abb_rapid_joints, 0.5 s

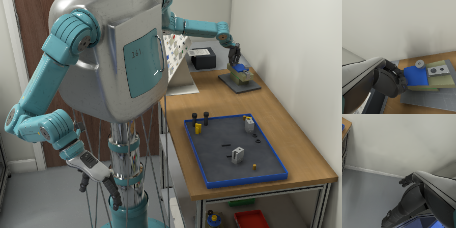R joints -22 29 46 124 53 -83 -15, 286 -482 1093, 0 0 -100, 100 0 0, 96, tips 15 -12 123, 21 106 124, 4 106 125. L joints -32 39 42 79 19 -57 58, 138 740 956, -1 0 -100, -7 -100 0, 13, tips 18 -33 123, 25 -65 126, 5 -56 123. Torso joints 514. Base. Camera 909 -1151 1888, -44 73 -52, 86 51 -1
T_ROB_R: MoveAbsJ [-22.3,28.9,45.9,123.6,52.9,-82.9,-15.0], vmax, fine, tool0;
T_ROB_R: g_MoveTo 96.0;
T_ROB_R: Set_thumb [15.0,-12.0,123.1];
T_ROB_R: Set_index [21.2,105.6,124.3];
T_ROB_R: Set_middle [4.0,106.3,125.3];
T_ROB_L: MoveAbsJ [-32.0,39.1,42.2,79.1,18.8,-56.9,57.8], vmax, fine, tool0;
T_ROB_L: g_MoveTo 12.8;
T_ROB_L: Set_thumb [17.5,-32.7,123.4];
T_ROB_L: Set_index [24.9,-64.7,125.9];
T_ROB_L: Set_middle [5.0,-56.2,123.2];
Set_torso [513.7];
Set_base [0.0,0.0,0.0];

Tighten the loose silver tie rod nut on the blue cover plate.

T_ROB_R: MoveAbsJ [-22.2,28.9,45.8,123.5,52.8,-82.9,-15.0], vmax, fine, tool0;
T_ROB_L: MoveAbsJ [-42.1,43.6,41.2,76.3,38.4,-39.4,35.9], vmax, fine, tool0;
T_ROB_L: g_MoveTo 0.5;
T_ROB_L: Set_thumb [18.4,-65.9,107.6];
T_ROB_L: Set_index [20.7,-41.7,116.9];
T_ROB_L: Set_middle [5.0,-47.4,118.9];
Set_base [0.1,0.0,0.0];
